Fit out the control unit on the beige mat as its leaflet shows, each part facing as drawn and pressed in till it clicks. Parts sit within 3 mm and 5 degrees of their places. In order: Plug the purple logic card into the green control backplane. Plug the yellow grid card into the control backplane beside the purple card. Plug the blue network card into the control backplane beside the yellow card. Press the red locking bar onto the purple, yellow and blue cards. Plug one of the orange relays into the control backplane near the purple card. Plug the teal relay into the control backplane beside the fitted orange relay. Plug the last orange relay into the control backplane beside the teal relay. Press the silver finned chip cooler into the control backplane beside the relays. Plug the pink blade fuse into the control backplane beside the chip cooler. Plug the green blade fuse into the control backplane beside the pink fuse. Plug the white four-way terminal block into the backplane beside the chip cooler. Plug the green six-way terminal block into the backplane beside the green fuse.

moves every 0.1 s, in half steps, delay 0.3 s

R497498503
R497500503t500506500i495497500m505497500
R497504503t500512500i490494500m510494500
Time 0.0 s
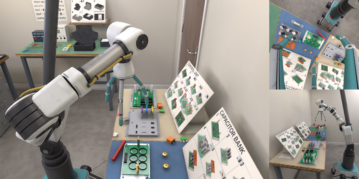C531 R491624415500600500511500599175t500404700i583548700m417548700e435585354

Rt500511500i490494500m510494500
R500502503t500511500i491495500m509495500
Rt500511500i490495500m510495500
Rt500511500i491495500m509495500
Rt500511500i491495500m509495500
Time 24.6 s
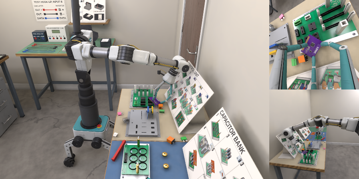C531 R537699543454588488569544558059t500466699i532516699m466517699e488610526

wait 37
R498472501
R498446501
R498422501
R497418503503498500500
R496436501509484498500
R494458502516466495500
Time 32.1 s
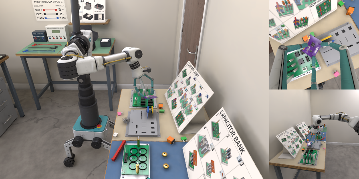C531 R520676519539592491423527442059t500466699i532516699m466517699e421605475

R476506476465438485500
R477506478462438485500
R477508478462438485500
R478508479460440486500e417548505
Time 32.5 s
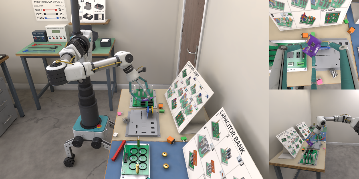C531 R516677514551586492458517411059t500466699i532516699m466517699e404614472

R478510479459442484500
R478510482456442484500
R481510482453444484500
R481510482452446485500
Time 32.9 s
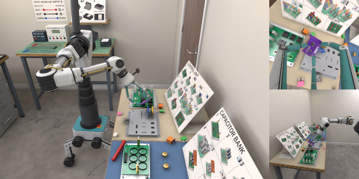C531 R513679510561579493493497400059t500466699i532516699m466517699e391621473

R482512484452448485500e425538519
R483512485451448483500
R484512487448450483500
R484514487446450484500
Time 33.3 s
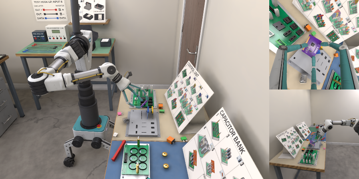C531 R511680507569572494520473406058t500466699i532516699m466517699e382626474

R487516490446452484500
R487516490445454483500
R488516494442458482500e457498517
R489516496442460482500e463496515
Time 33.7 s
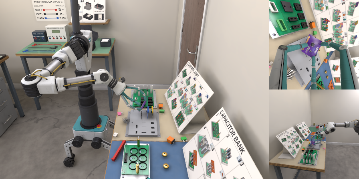C531 R509683504578562495543441432058t500466699i532516699m466517699e369630479

R492516499446464484500e470496511
R493516498450468486500e479494509
R494514499454472488500e484492505
R496512501460476489500e488494504
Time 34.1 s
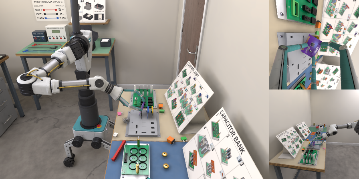C531 R508685503584554495549421463058t500466699i532516699m466517699e363630481

R497506503472484491500
hold
hold
R500498503
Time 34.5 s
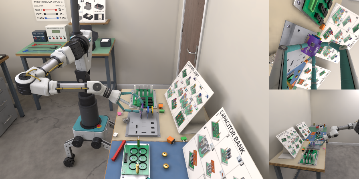C531 R508687502589546496546411494058t500466699i532516699m466517699e360630482

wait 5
R505498503503504503500
R512498506505506506500
R515500506506508508500
R514500504506508508500
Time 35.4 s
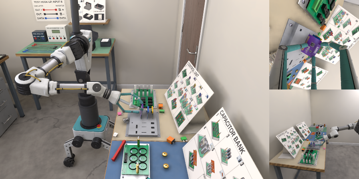C531 R508688502589545497545411497058t500466699i532516699m466517699e360630482

R508502504
hold
R501502504
R498502504
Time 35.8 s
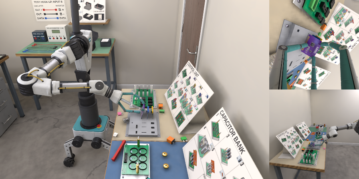C531 R510688502587549495548413493058t500466699i532516699m466517699e364630480

R498502504
R498502504
R498502504496498498500
R497502505495498497500
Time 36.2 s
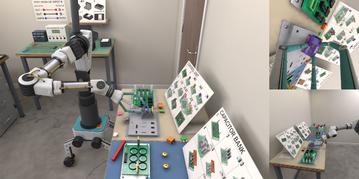C531 R510689502587550494549413492058t500466699i532516699m466517699e365630480

R495502504495498494500
R495502504
R497500503497500497500
R498498504499500498500
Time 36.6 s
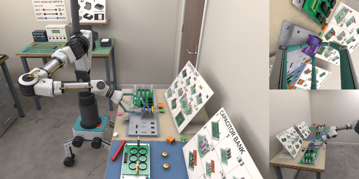C531 R510690503587549494549413493058t500466699i532516699m466517699e365631480

R498498504499500498500
hold
hold
hold
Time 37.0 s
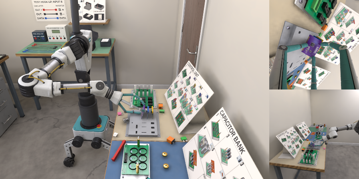C531 R510690503588547494547412495058t500466699i532516699m466517699e364632481

R494496502499500506500
R488494502500500513500
R484492503501500520500
R483492504500500523500
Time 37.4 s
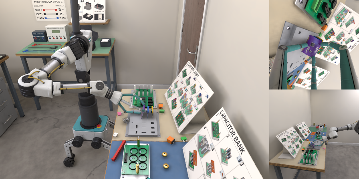C531 R510690503588547494547412495058t500466699i532516699m466517699e364632481

R485494504502500524500
R488498504503500526500e521480491
R493500503502500524500
R494500502501500520500
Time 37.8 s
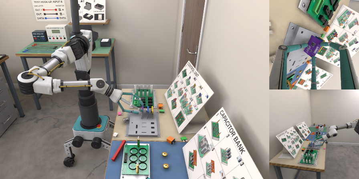C531 R507690503582556494556417494058t500466699i532516699m466517699e365627480

R495498504500500513500
hold
hold
hold
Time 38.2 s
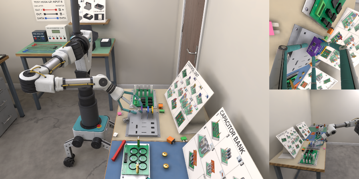C531 R505691503574567494567426493058t500466699i532516699m466517699e370624477

hold
R498500504t500497501i498501500m503501500
Rt500492501i503504500m498503500
Rt500490500i506506500m495505500
Rt500493500i506505500m495504500
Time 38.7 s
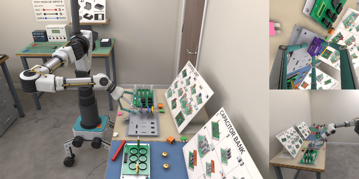C531 R505691503573568494568427493059t500466699i532516699m466517699e370624477

Rt500495500
hold
Rt500495500
R498492501t500494500
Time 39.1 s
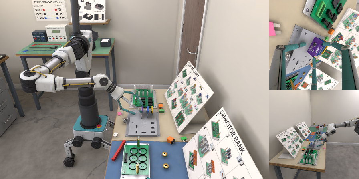C531 R505691503573568494568427493074t500458699i538522699m462522699e370624477

R498480501
R498468501t500495501
R500460503500500500500
R501460504501500507500t500502500
R504466502499500518500t500503500
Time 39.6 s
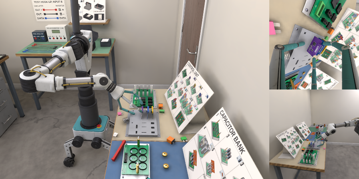C531 R505690503573568494568427493078t500453699i539522699m461522699e370624477

R507472502501498527500t500505500i495497500m505497500
R511476501501498533500t500509500i490494500m510495500
R513476503502498537500t500512500i490494500m510494500
R515478503500498538500t500512500i490494500m510494500
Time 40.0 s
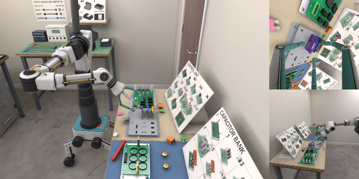C531 R505684503567574495574433493075t500456700i538522699m462522699e374622476

R518480503500498538500t500513500i490494500m510494500
R520484502500498538500t500513500i490494500m510494500
R520486499500498538500t500503499i497498499m503499499
R520490499501498540500t500503499i496498499m504498499
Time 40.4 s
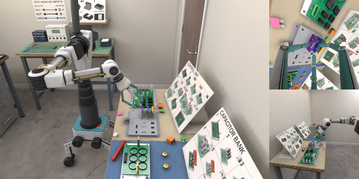C531 R507682503552586496585448494047t500469700i526515700m474515699e384619473

R518492501501498540500t500503500i497498500m503498500
R517494502503498539500t500503500i497498500m502498500
R515498503502498537500t500502500i498499500m502499500e590476510
R513500503501498533500t500501500i500500501m500500501e581482514
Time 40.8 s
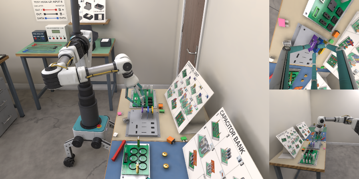C531 R509680502530595498595470494030t500478699i518510699m482511698e402616472

R510500502500498528500t500502500i498499500m502499500e567482513
R506502501500498523500t500500501i500500501m500500501e554492513
R504500502500500516500
Ri501501500
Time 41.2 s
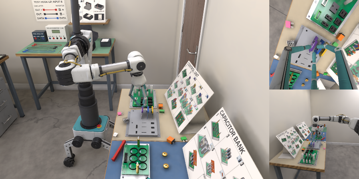C531 R510681502507600500600493496024t500482699i516509699m484509699e421612474

R497498503500500503500
R497498503
hold
hold
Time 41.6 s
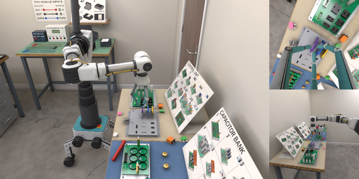C531 R511681502500600500600500496025t500481700i516509700m483509700e425611475

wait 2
R506506501499500508500
R511514501500500516500
R514522501499500518500
R510526502500500513500
R503526503
